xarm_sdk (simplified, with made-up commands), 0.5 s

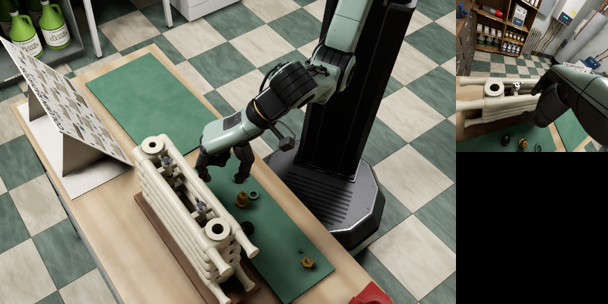R 687 -155 278, 14 3 -99, 35 -94 2, 30, tips 19 22 149, 19 90 150, 8 52 89, -13 48 79. Base. Camera 1227 77 1126, -56 -23 -79, -38 93 0
arm.set_servo_cartesian([687.5, -155.0, 278.4, 178.6, -8.1, 20.7])
arm.set_gripper_position(221)
arm.move_thumb(19.5, 22.3, 148.5)
arm.move_index(19.0, 90.4, 150.2)
arm.move_middle(8.4, 52.4, 89.4)
arm.move_ring(-13.4, 48.1, 79.4)
base.move(0.0, 0.0, 0.0)

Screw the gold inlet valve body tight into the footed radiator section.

arm.set_servo_cartesian([649.3, -143.5, 258.7, 179.0, -6.4, 42.9])
arm.move_thumb(19.0, 22.2, 148.4)
arm.move_index(18.7, 90.1, 149.7)
arm.move_middle(8.3, 52.4, 88.9)
arm.move_ring(-13.4, 48.1, 78.8)
base.move(0.1, 0.0, 0.0)
